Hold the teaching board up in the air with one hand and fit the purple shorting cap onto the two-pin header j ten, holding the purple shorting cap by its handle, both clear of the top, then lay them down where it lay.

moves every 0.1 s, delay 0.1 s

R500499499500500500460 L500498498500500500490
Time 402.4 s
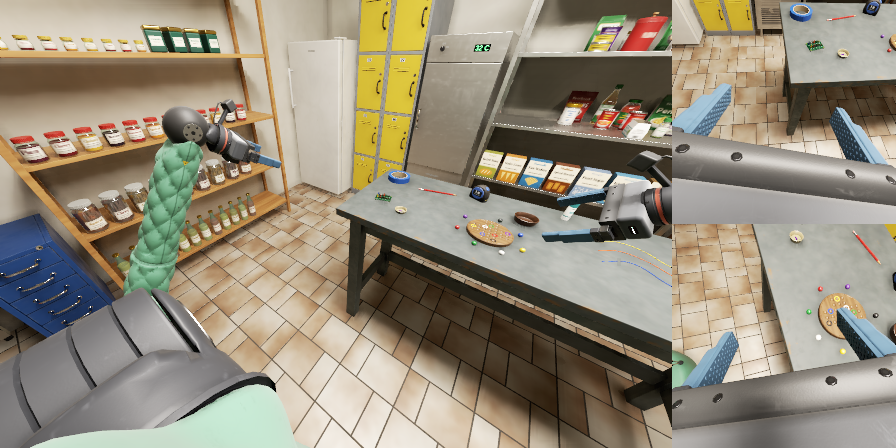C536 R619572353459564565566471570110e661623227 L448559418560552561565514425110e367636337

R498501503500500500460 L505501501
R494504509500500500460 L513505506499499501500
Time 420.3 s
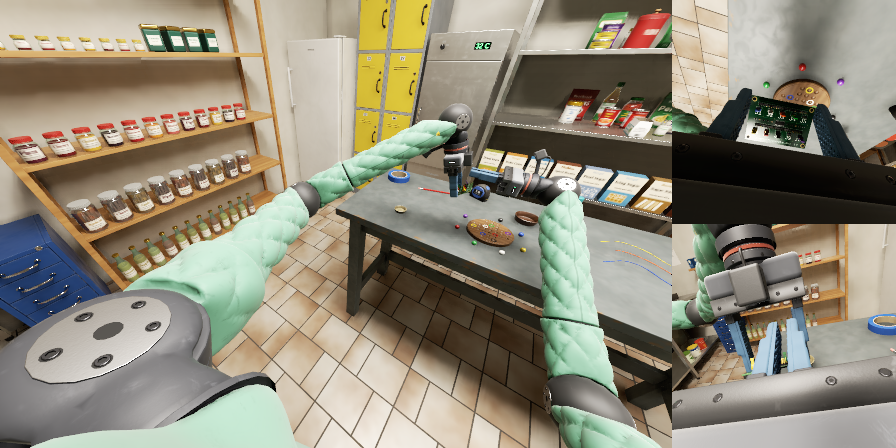C536 R605571416417496555556499583009e615634280 L596591416525596487556497583069e469586397

R506485487 L477515531508515502500
R506486486 L476514532509517503500
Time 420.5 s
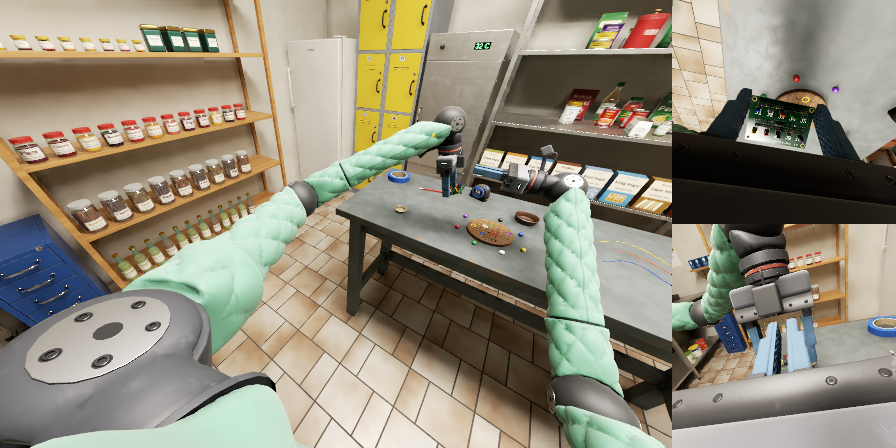C536 R606568414417496556556499583009e617633280 L592594423522597489564494576069e465585398

R506486485 L478512530509517504500
R506488486500500500525 L480510528509517504500
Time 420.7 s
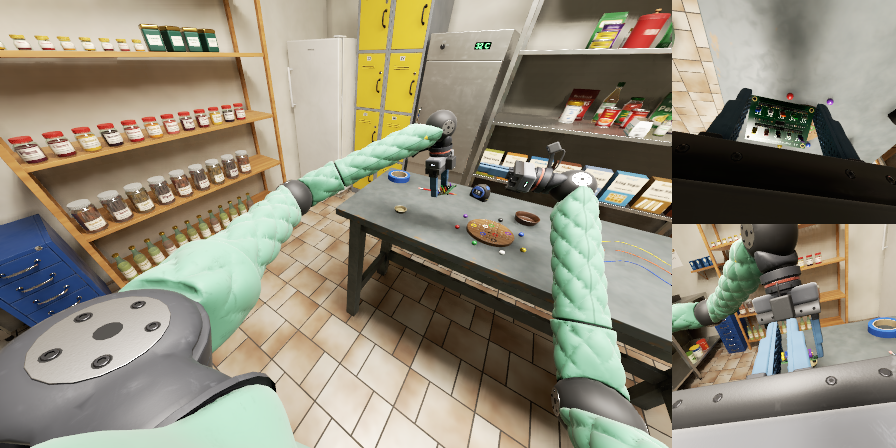C536 R607565411417496556556499583009e619633278 L587597430519598492574491567069e462584398

R505489486 L481510526509517503500
R505490487 L480510528509517503500
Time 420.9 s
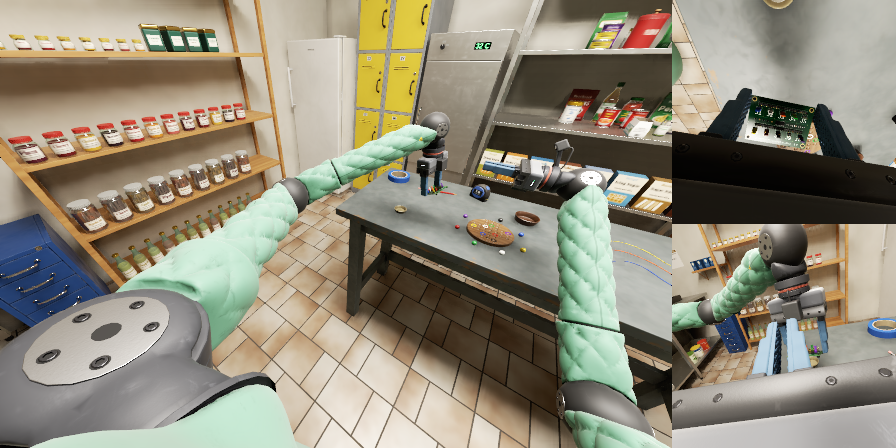C536 R608564409417496556556499583010e619633278 L584599434516599495580490559069e461583399

R505491487 L481510527509517503500
R505490487 L482509525509517503500
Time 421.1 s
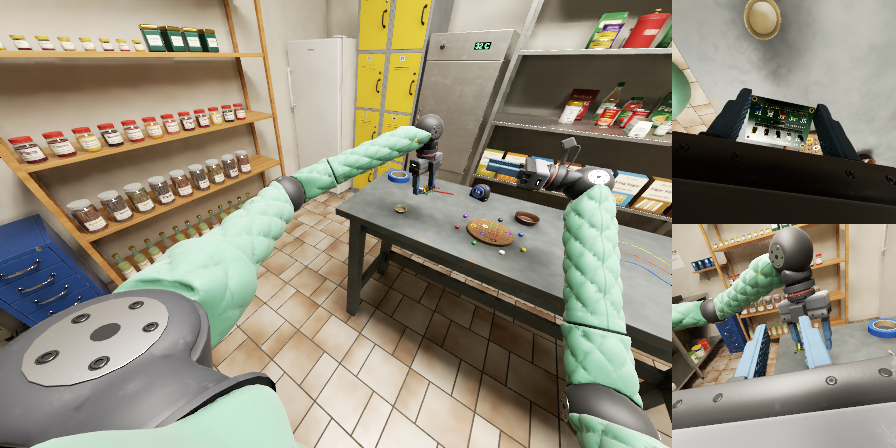C536 R609562407417497556556499583034e620633277 L580602441514599500587488548069e458582399

R505490487 L482509525510517503500
R504490489 L483509525509516503500
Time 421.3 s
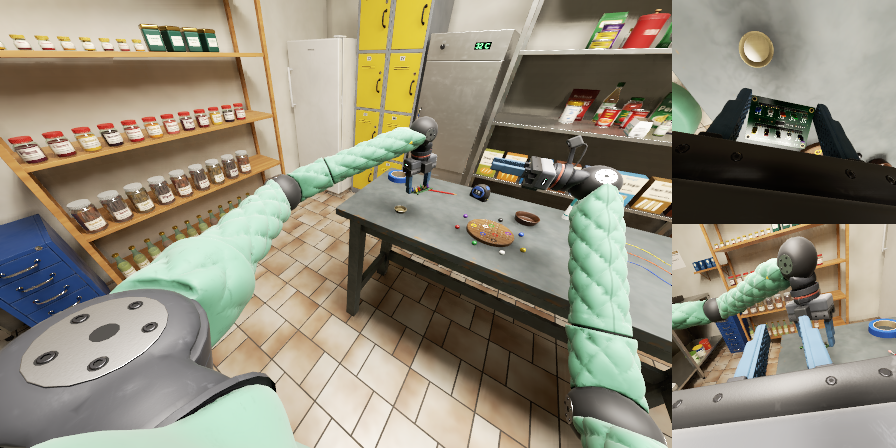C536 R610560404417497556556499583034e622634275 L575605448512599506594487533069e453580400

R504490490 L483509525509517504500
R504493492 L483509525509517504500
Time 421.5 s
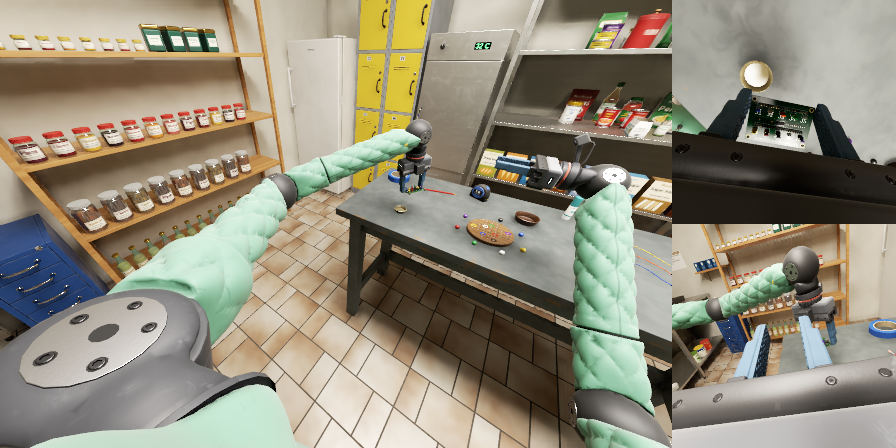C536 R611558402417497556556499583034e623633274 L572607452511599510597487523069e452580400

L483509525510517503500
L484510524509517503500
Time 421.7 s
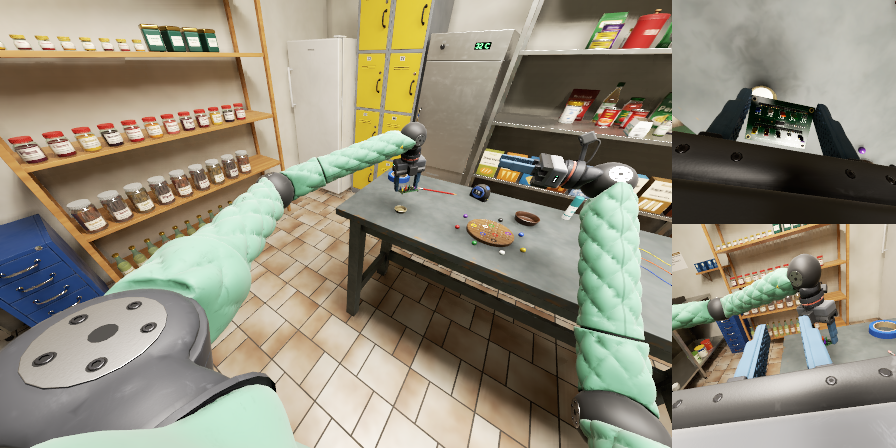C536 R612557401417496556556499583034e623633274 L569609458509598515599489510069e450579400

R500498499 L484510524509517503500
L485512524509517503500
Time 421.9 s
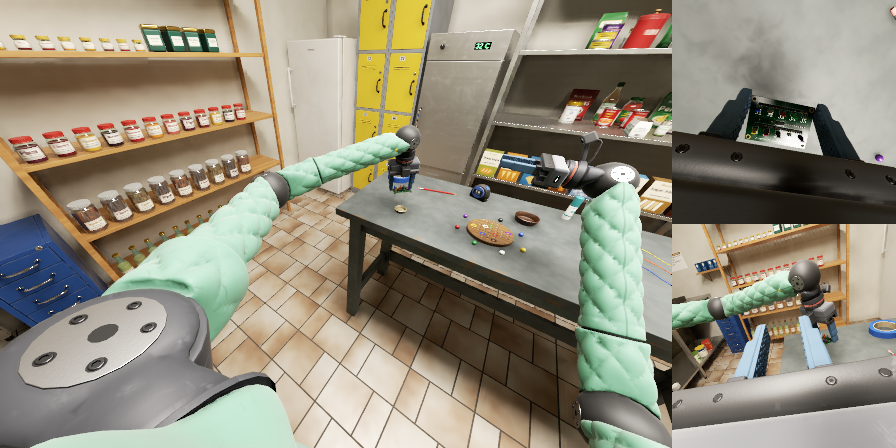C536 R612557400417496556556499583034e623633274 L565612463509598520600491497069e446579400

R500498498 L484513524509517503500
L485515522509516503500
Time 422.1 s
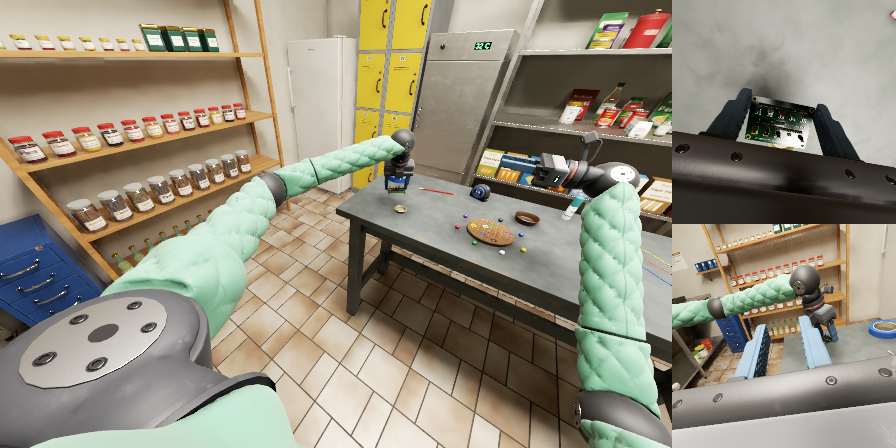C536 R612557400417496556556499583034e624633274 L561616470510596526598495480069e442579400

L486517520508514503500
L488518517505510502500
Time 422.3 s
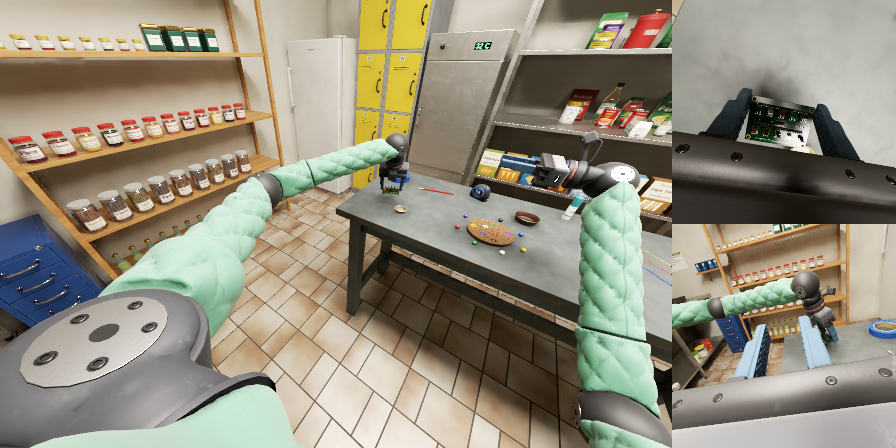C536 R612557400417496556556499583034e624633274 L558619475511594531595499469069e439580399

L491518512
L494517507501501500500
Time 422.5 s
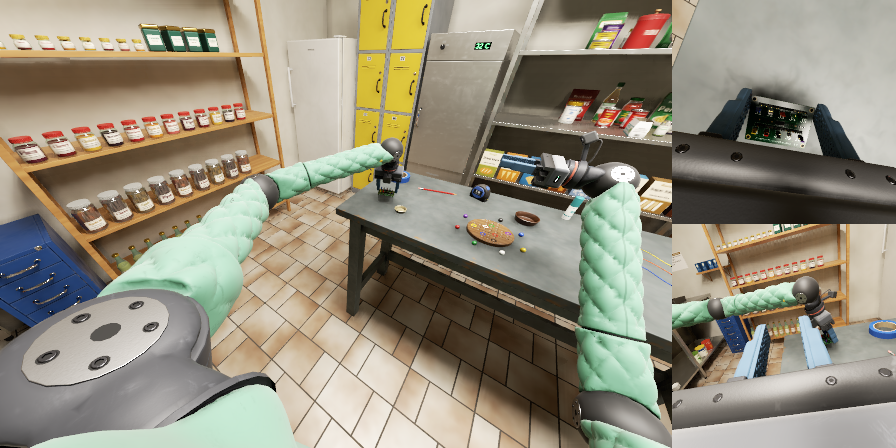C536 R612557400417496556556499583034e624633274 L556623479512594533593501463069e438582399

L497512503
L500506500
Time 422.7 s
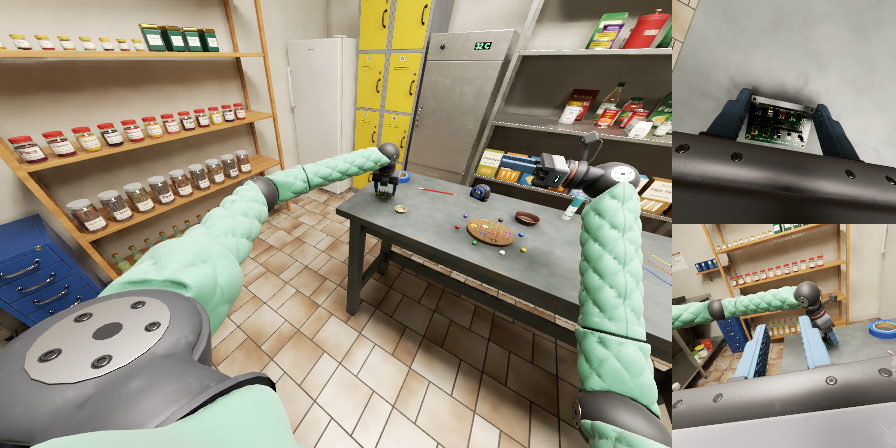C536 R612557400417496556556499583034e624633274 L554627480512594533593501463069e438583398

L500503499
hold
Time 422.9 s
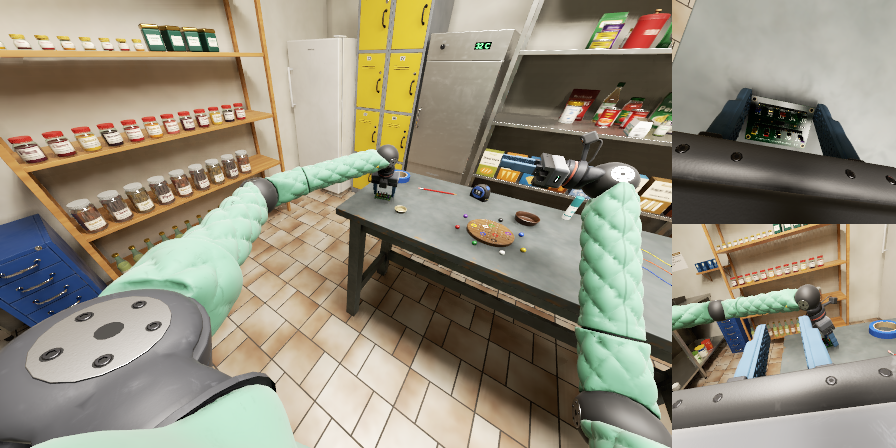C536 R612557400417496556556499583034e624633274 L554629480512594533593501463069e438583398

L500499498
hold
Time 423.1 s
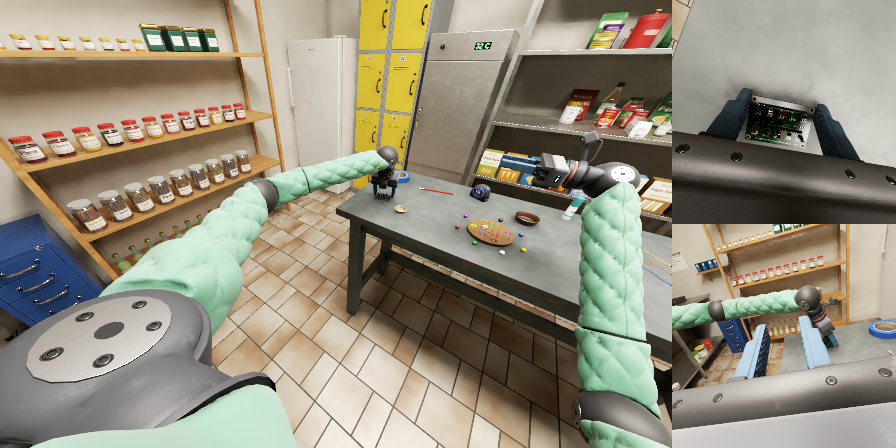C536 R612557400417496556556499583034e624633274 L554629480512594533593501463069e438583398

hold
L500498499500500500526
hold
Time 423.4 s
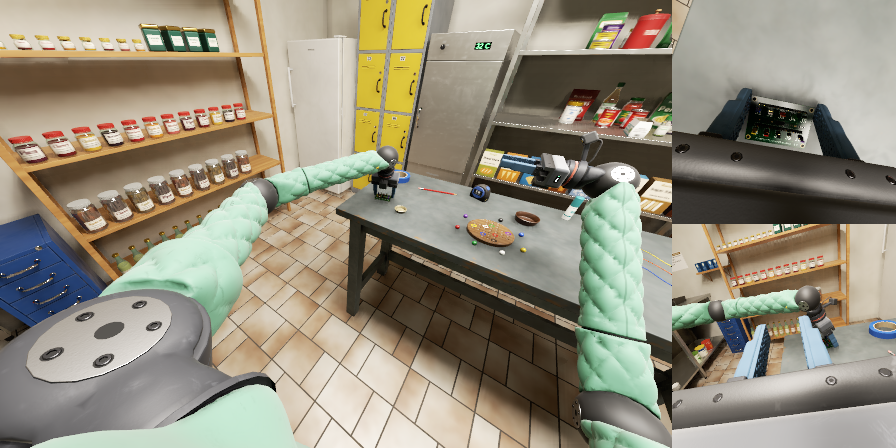C536 R612557400417496556556499583034e624633274 L554629480512594533593501463069e438583398

hold
hold
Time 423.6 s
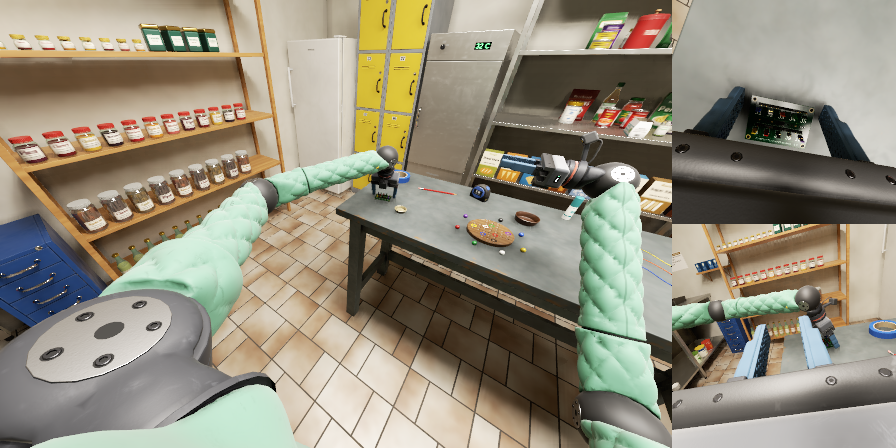C536 R612557400417496556556499583034e624633274 L554629480512594533593501463093e438583398

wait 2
L500495498
L500489498
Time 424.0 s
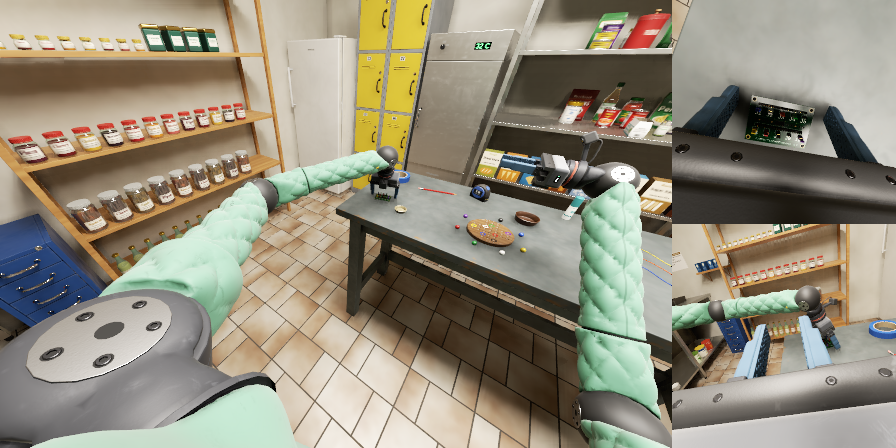C536 R612557400417496556556499583034e624633274 L554629480512594533593501463095e438583398

L500480498
L500471497
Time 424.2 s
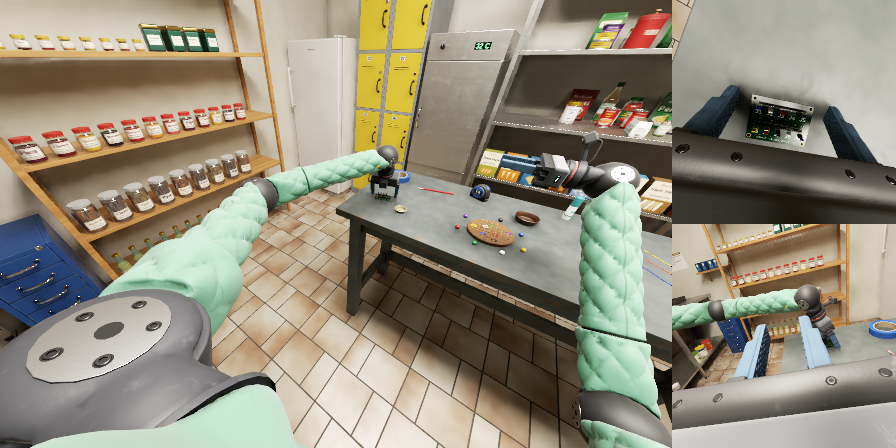C536 R612557400417496556556499583034e624633274 L554627480512594533593501463095e437582399

L499462495
L498455493
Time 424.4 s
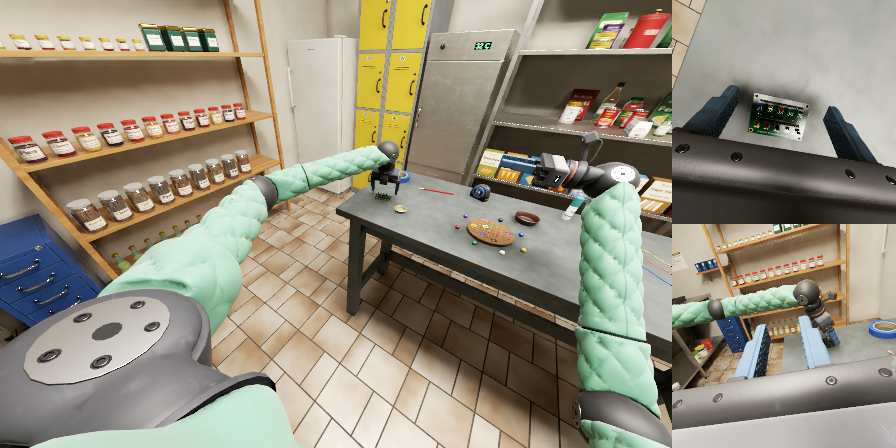C536 R612557400417496556556499583034e624633274 L554623480512594533593501463095e437581399

L497456493
L498461494
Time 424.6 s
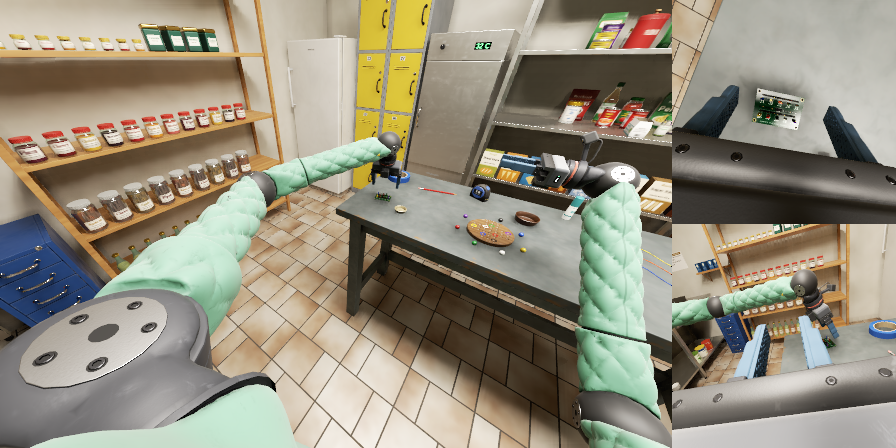C536 R612557400417496556556499583034e624633274 L554614479512594533593501463095e437577399

L499472495
L499479496
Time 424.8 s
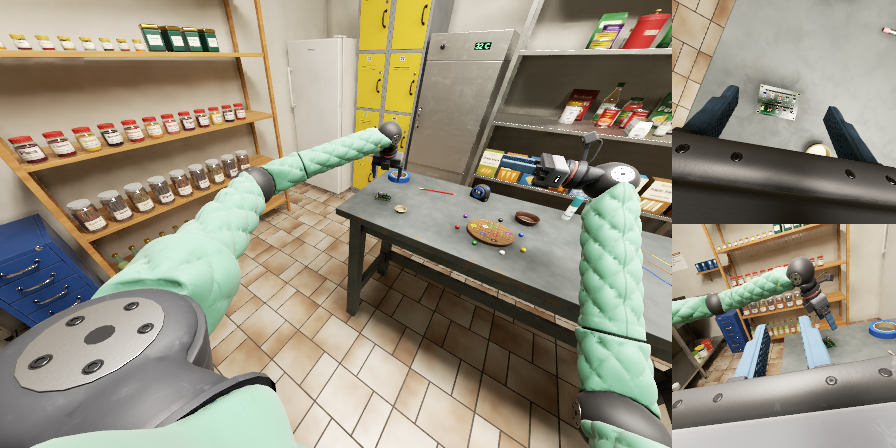C536 R612557400417496556556499583034e624633274 L554606478513593533593501463095e436574400

L499486497
L500493498
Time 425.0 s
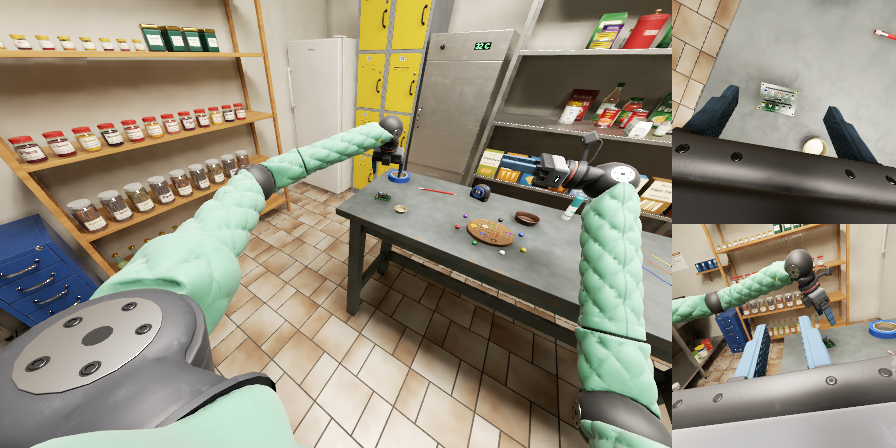C536 R612557400417496556556499583034e624633274 L553601477512594533593501463095e436573400

hold
hold
